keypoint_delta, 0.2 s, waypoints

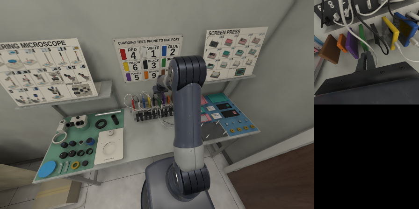R 16 580 641, -10 89 45, -98 0 -22, 6. Base. Head -12 48. Camera 762, 0 74 67, 100 0 0

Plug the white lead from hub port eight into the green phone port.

R499495500496500496507500499 B500500500 E500500
